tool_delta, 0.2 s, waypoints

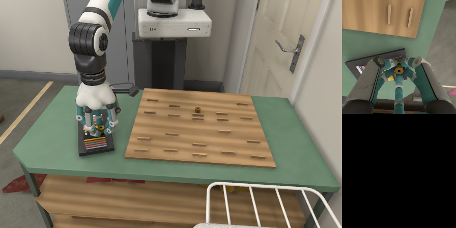R -183 463 586, 0 100 0, -77 0 -64, 26, tips 0 -21 147, 20 -7 147, 12 17 146, -12 17 147, -21 -7 147. Base. Camera 540, 2 57 82, 100 -3 0

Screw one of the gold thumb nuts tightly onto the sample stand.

R500500500500500449501t500499499i500500500m500500500r500500500l499500500
